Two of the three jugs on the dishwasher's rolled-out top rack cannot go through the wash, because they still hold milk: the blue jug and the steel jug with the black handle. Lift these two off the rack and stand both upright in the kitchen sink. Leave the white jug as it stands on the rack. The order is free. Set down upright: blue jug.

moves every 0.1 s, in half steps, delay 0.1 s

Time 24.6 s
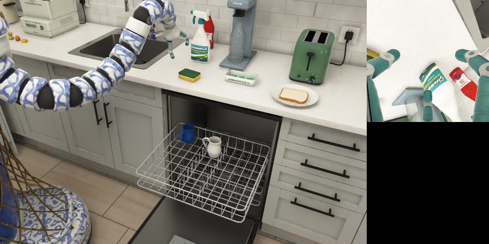C534 R494647630514586548523450583099t500442647i549528647m450529647e447623556

R549494358506496504500t500498500i500501500m500500499e545496364
R545502357506494504500t500499500i501501500m499501500e539502364
R542510356506494504500t500500499i502501500m499501500e534508363
R540518357506494504500t500501500e527514366
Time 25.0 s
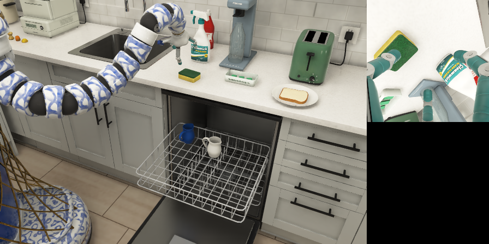C534 R503647607512585551522447582098t500442647i549528647m451528647e453623535

R535524359506496504500i500499500e523518372
R533532360505496502500t500501500i499500500e516522377
R531542360505496502500e512530382
R528554364503494503500t500504500i495497500m505497500e508538390
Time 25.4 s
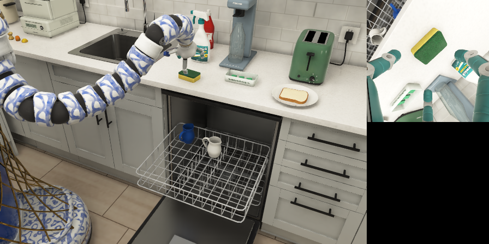C534 R509651584509583554521445581097t500443646i549528647m451529647e455627515

R523564368503494503500t500502500i498499500m502499500e506544397
R521576375503494503500t500503500i495497500m505497500e501552406
R520586382t500501500i500500499m500499500e494560421
R517602397503496501500t500502500i495497500m505497500e491570437
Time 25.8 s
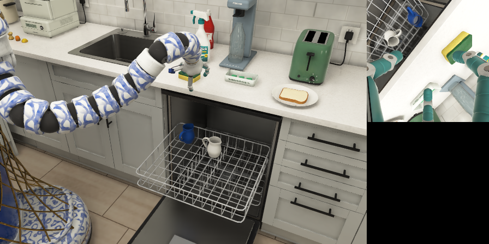C534 R514662563506582557520443580090t500446646i545526647m454527647e455635499

R513616416503496501500t500500501i501501500m499501500e486578452
R509632443502496499500t500499500m499501500e481582473
R503638469499496498500t500499500
R496636501499496496500i502501500
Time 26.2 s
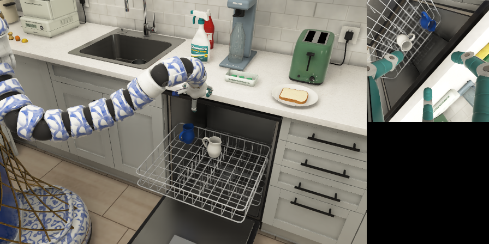C534 R516678551505581558518442579089t500447647i545526647m455526647e454644494

R494628524498498494500e470580545
R488620543e470584569
R484616555498500494500e465584584
R480612567496500495500e463580595
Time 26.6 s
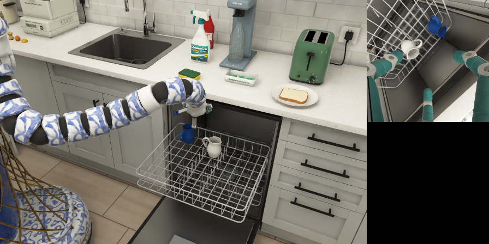C534 R516702554505581558516442580091t500446647i546527647m454527647e448661503

R476610579495500493500e457574602
R472610590495500493500e454572605
R469608595495500491500e451568604
R465608601495500491500
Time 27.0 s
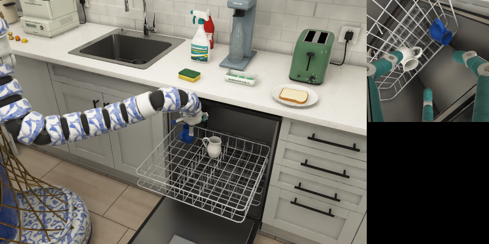C534 R512720566508582557513443581091t500446647i546527647m454527647e441672518

R466602604495502491500
R466596603495502491500
R467582595495502493500e459556584
R473568581495502493500e461558579
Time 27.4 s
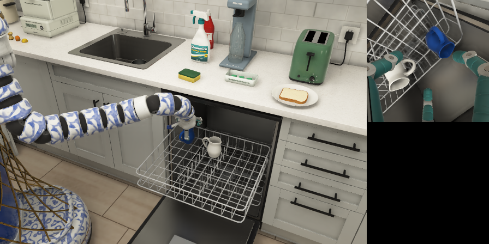C534 R507737582511583555511444582091t500446647i546527647m454527647e434682532

R478552562e471556564
R485536544e481546546
R490520525e486528525
hold
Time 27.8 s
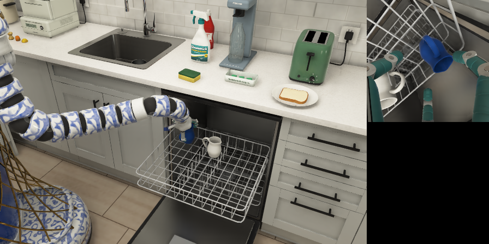C534 R504746592512584553511445583091t500446647i546527647m454527647e430689540

R498500505499500498500
hold
hold
hold
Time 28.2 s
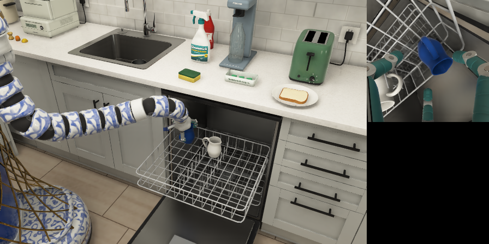C534 R504746592513584553510446583091t500446647i546527647m454527647e429690541

R498498501
R498502505
R500512511498502501500e501512504
R503524520498506501500m499500500e505522509
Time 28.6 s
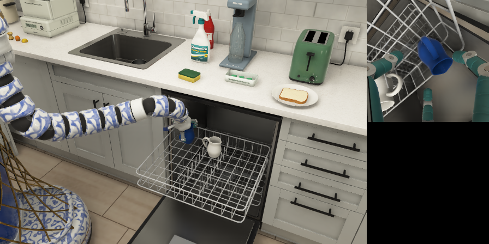C534 R504747593513584553510446583091t500446647i546527647m454527647e430690541

R509540531497508499500
R515550539497510499500
R516560548
R516560549
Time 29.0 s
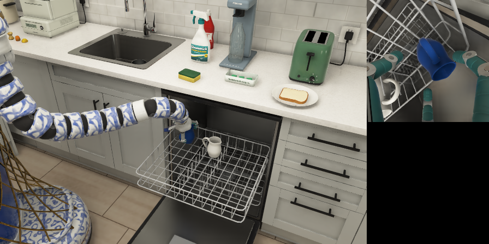C534 R505754598515585551514447584091t500446647i546527647m453527647e432693542

R514556548
R509548541
R509536531
R507528523
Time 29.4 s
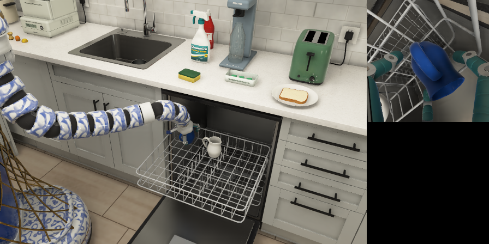C534 R508763605515585551515447584091t500446647i546527647m453527647e438693540

R504516516
hold
hold
Rt500508500i493496500m507496500
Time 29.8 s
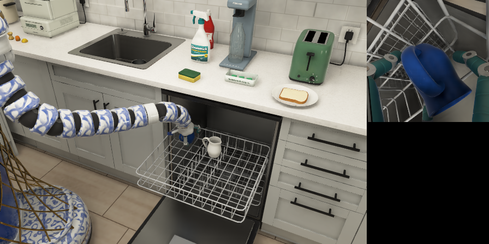C534 R509766608516585551515447584091t500446647i546527647m453527647e441692539

Rt500512500i490494500m510494500
Rt500512500i490494500m510494500
R498498501t500512500i490494500m511494500
Rt500499500i501501500m511494500
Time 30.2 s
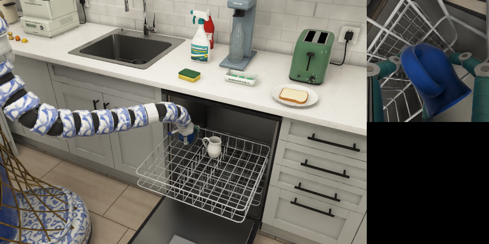C534 R509766608516585551515447584072t500457647i539523647m462521647e441692539

Rt500501500i499499500m505498500
Rt500509498i488492497m510494497
Rt500519495i477486493m518490493
Rt500523493i471483490m525486490
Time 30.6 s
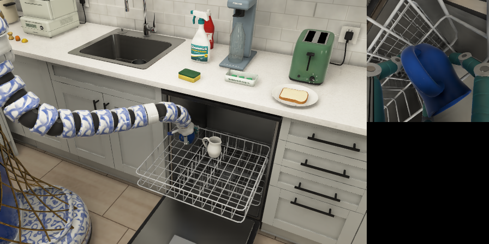C534 R509766608516585551515447584069t500458647i539523647m465520647e441692539

Rt500522494i472484491
Rm524486491
hold
R498498501i473484491
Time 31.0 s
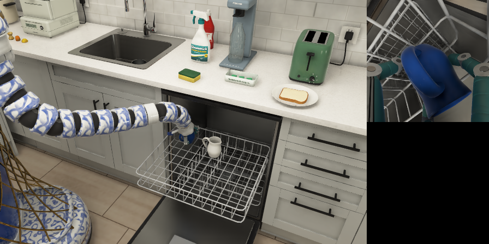C534 R509766608516585551515447584067t500459646i538523646m466519646e441692539

hold
hold
R498490494
R497480486
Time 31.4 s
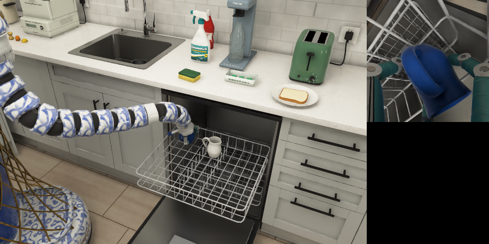C534 R509766608516585551515447584067t500459646i538523646m466519646e440692540

R496462472
R495442457
R492432445
R491428437
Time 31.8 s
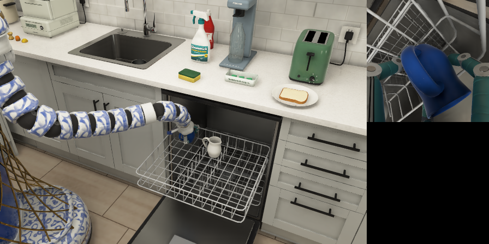C534 R508760603516585551514447583067t500459646i538523646m466519646e435693540

R493436443
R492450456
R494466472
R498478484498500501500
